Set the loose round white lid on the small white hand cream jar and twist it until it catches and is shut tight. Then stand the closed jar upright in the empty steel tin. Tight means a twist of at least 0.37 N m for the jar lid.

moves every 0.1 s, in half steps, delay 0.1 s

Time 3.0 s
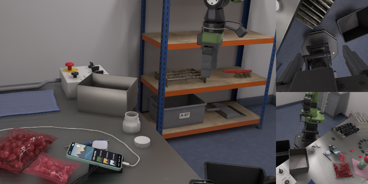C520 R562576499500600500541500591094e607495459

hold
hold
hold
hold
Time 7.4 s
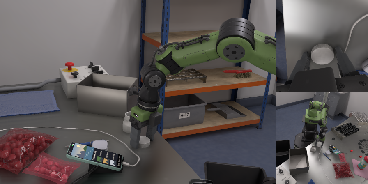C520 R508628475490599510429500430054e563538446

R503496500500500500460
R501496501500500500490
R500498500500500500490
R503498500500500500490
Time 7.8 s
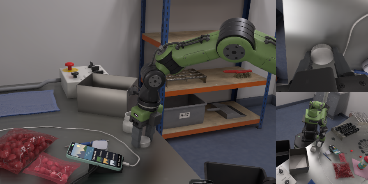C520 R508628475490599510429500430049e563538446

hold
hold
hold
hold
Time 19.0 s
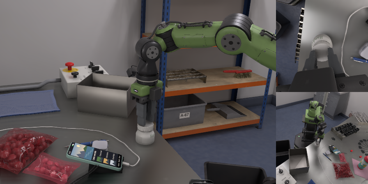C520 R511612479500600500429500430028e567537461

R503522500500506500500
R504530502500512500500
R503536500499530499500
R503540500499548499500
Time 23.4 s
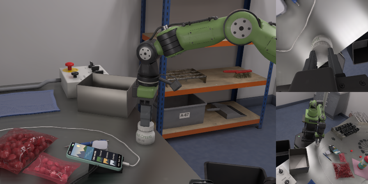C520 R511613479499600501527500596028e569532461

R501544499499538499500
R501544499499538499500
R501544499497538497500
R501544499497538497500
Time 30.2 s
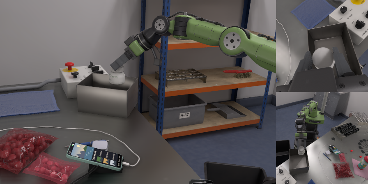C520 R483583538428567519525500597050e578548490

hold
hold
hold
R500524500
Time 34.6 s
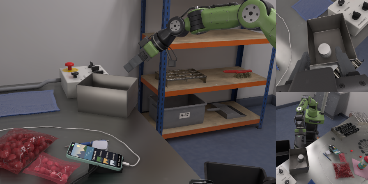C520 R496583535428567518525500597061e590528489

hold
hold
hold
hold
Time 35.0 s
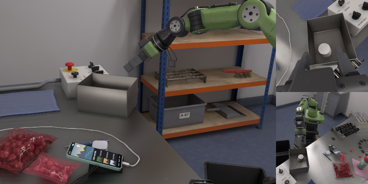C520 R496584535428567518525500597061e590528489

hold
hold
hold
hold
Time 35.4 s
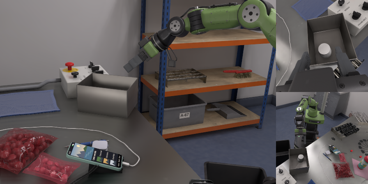C520 R496584535428567518525500597061e590528489

hold
hold
hold
hold
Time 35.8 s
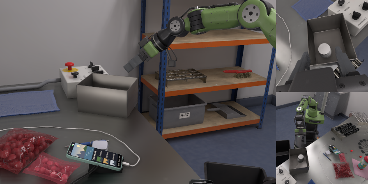C520 R496584535428567518525500597061e590528489

done
